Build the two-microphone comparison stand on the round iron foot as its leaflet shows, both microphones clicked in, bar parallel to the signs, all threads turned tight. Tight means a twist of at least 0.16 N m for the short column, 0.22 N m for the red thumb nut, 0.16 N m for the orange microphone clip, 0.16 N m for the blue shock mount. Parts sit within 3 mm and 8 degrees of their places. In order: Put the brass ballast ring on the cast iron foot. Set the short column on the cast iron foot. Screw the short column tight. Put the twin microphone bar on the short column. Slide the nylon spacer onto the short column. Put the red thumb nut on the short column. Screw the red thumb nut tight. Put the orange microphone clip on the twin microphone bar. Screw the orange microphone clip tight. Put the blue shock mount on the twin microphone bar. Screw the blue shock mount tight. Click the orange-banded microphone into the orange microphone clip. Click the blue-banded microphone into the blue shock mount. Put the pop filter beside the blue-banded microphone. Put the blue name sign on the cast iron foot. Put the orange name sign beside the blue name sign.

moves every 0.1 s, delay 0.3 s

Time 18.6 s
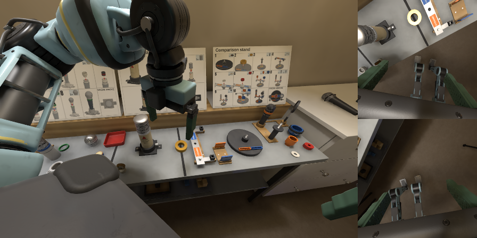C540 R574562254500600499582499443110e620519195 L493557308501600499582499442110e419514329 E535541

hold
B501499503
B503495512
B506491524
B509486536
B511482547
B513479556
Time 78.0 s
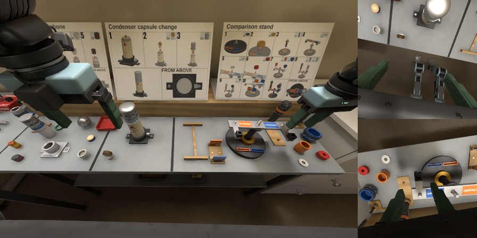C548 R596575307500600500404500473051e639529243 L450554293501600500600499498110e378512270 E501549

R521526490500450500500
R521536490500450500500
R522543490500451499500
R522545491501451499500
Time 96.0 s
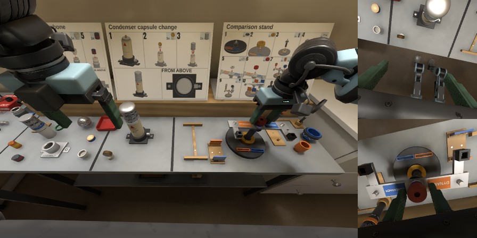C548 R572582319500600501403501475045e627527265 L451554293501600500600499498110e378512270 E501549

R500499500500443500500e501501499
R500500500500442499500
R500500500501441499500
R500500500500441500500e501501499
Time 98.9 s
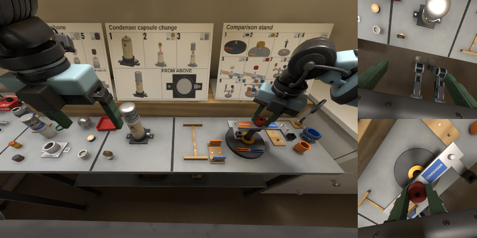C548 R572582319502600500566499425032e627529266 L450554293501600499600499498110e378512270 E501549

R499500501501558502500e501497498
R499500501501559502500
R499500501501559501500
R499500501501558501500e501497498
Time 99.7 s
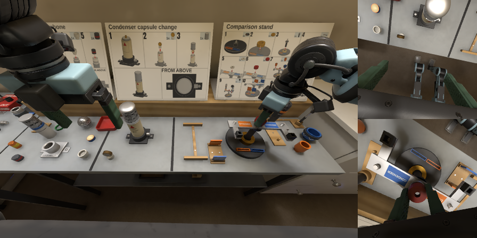C548 R572582319501600499418500442032e626527266 L450554293501600500600499498110e378512270 E501549

R500500501501558501500e501497498
R500500501501559501500
R500500501501559500500e500494498
R500500501501559500500
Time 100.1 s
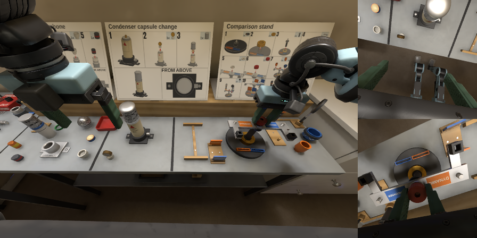C548 R572582318501600499407501536032e626526265 L450554293501600500600499498110e378512270 E501549

R500500501501558501500
R500500501501558501500
R500500501501558500500e500496499
R500500501501545500500
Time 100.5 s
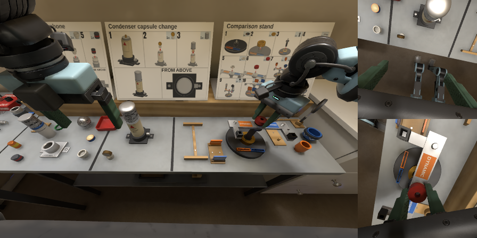C548 R572582318501600500470501595032e626524265 L450554293501600500600499498110e378512270 E501549

R500500501501522500500
hold
hold
R500500500501500500513
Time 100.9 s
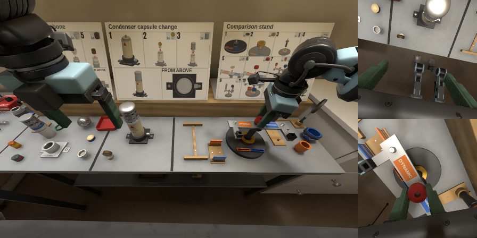C548 R572582319501600500541500591032e626523265 L451554293501600500600499498110e378512270 E501549

hold
hold
hold
R500500500500496500500
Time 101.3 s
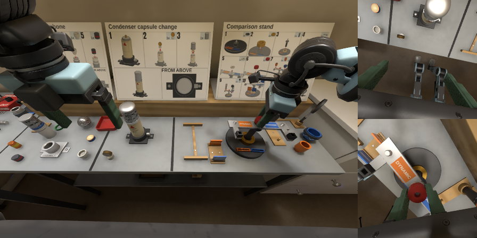C548 R572582319501600500543500590039e626523265 L450554293501600499600499498110e378512270 E501549

R500500500500475500500
R500500500500453500500e500500500
R500501500500445499500
R500500500501442499500
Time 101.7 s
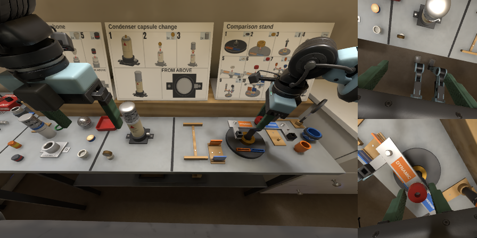C548 R572582319501600501541499591045e626523265 L450554293501600500600499498110e378512270 E501549

R500500500500442500500
R500500500500441500500e500501500
R500500500501441499500
R500500500501442499500
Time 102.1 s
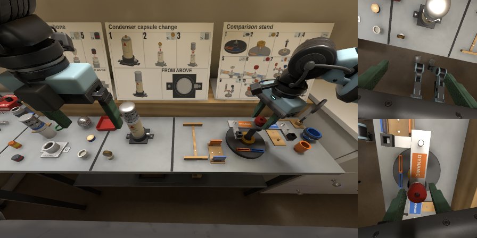C548 R572582319500600501454500589045e626525265 L451554293501600500600499498110e378512270 E501549

R500500500500442499500
R500500500500442499500e500502501
R500500500500442500500
R500501500500442500500
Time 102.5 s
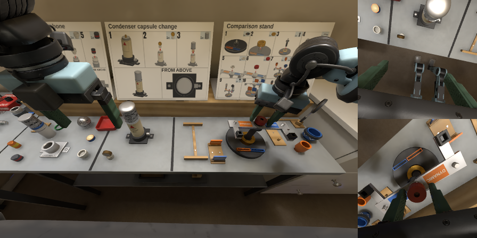C548 R572582319500600501405500530045e627526265 L450554293501600500600499498110e378512270 E501549

R500501500500442499500e500500500
R500499500501441499500
R500499500501441500500
R500500500500442500500
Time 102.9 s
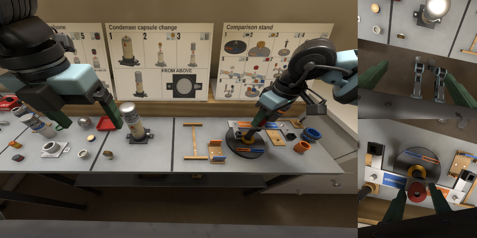C548 R572583319500600500423500437045e627528265 L451554293501600499600499498110e378512270 E501549

R500501500500442499500e500500500
R500500500500442499500
R500499500500442499500
R500500500500442499500
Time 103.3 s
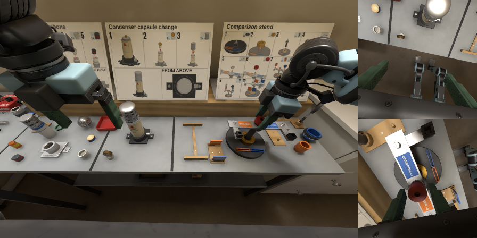C548 R572582319500600501490501401045e627529265 L450554293501600500600499498110e378512270 E501549

R500501500501442500500e500501500
R500500500501442500500
R500500500500442499500
R500501500500442499500e499501501
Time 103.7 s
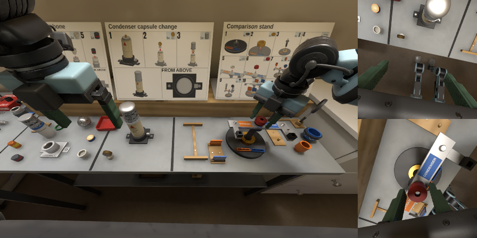C548 R572582319501600501579500438045e627529265 L450554293501600500600499498110e378512270 E501549

R500500500500442499500
R500499500500446499460
R500500500500466500460
R500500500500488500461
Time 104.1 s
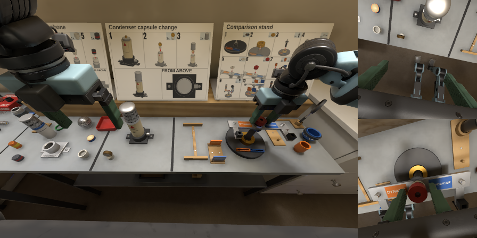C548 R572582319500600501598500522045e627530265 L450554293501600499600499498110e378512270 E501549

hold
R500501500500505500500
R500501500500525500500e500495499
R500501500500547500500
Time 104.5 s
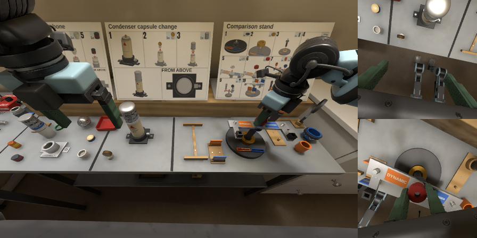C548 R572582319500600500580499560032e627531266 L450554293501600500600499498110e378512270 E501549

R500501500500556501500
R500501500500557501500
R499501500500558501500e500497499
R499501500500558501500
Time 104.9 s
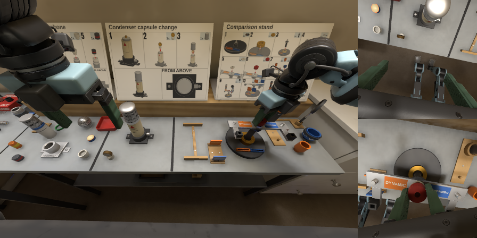C548 R572582319501600501599499515032e627530266 L451554293501600499600499498110e378512270 E501549

R499501500500559502500
R499501500500558502500e501497498
R499501500500558502500
R499501500501558502500
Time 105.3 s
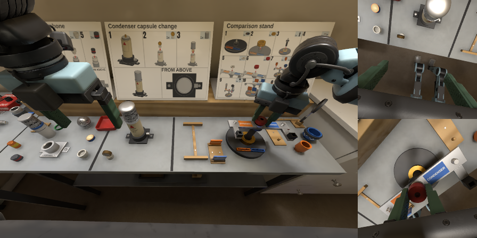C548 R572582319502600500574499433032e627529265 L450553293501600500600499498110e378511270 E501549

R499501500501558502500
R499501501501558502500e501497498
R499501501501558502500
R499501501501558501500
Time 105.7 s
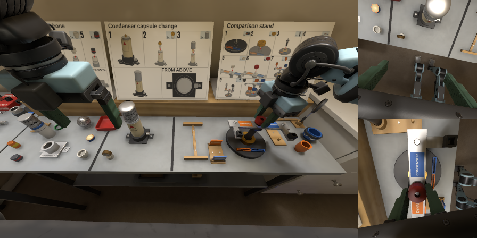C548 R572582318502600500494500400032e626528265 L450553293501600500600499498110e378512270 E501549

R499501501501558501500e501497498
R499501501501558501500
R499501501501558501500
R499501501501558501500
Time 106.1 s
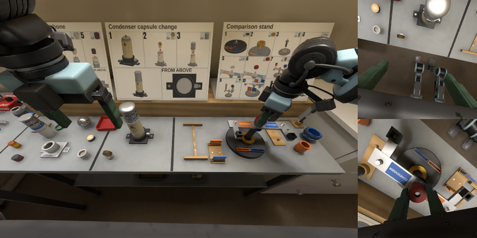C548 R572582319501600500426501432032e626527266 L451554293501600500600499498110e378512270 E501549

R499501501501558501500e501497498
R499501501501559501500
R500501501501558501500
R500501501501558501500e501497498
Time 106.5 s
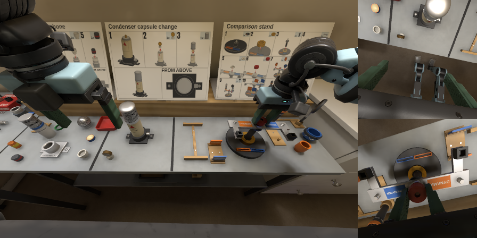C548 R572582318501600499403501526032e626526265 L450554293501600500600499498110e378512270 E501549

R500501501501558501500
R500501501501559501500
R500501501501559501500e500495498
R500501501501555501500
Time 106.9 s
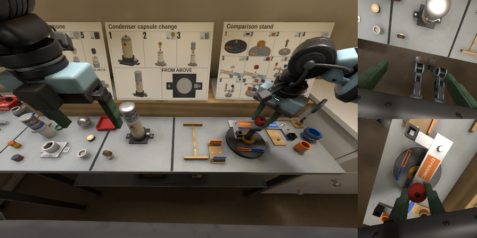C548 R572582319501600499458501591032e626525265 L451554293501600500600499498110e378512270 E501549

R500500501501533500500
R500500500501512500500
hold
hold
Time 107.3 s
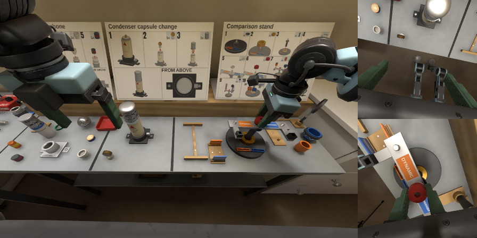C548 R572582319501600499538500592032e626523265 L450554293501600500600499498110e378512270 E501549

R500500500501499500513
hold
hold
hold
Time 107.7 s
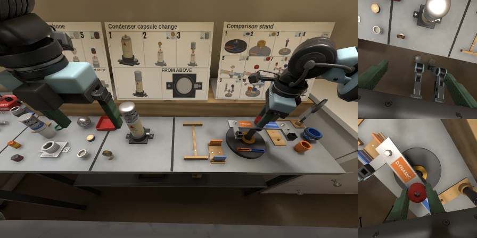C548 R572582319501600500542500591032e626523265 L450554293501600500600499498110e378512270 E501549

R500500501501496500500
R500500501501476500500
R500500500500454500500
R500500500500443499500e500503501
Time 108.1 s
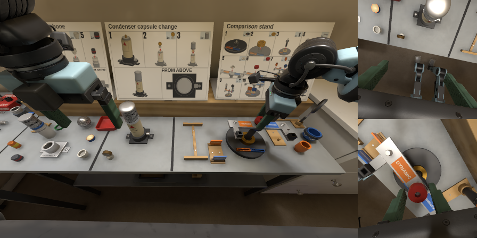C548 R572582319501600500541499591045e626523265 L450554293501600500600499498110e378512270 E501549

R500501500500441499500
R500500500500441499500e500500500
R500500500500442499500
R500500500500442500500
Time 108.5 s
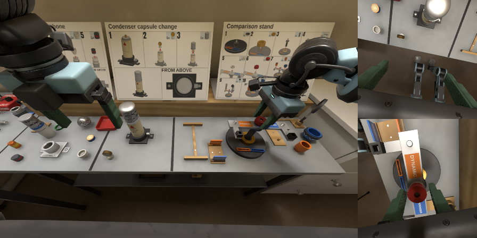C548 R572582319501600501474499597045e626525265 L450554293501600500600499498110e378512270 E501549

R500500500500442500500
R500500500501442499500e501500499
R500500500501441499500
R500500500500442499500
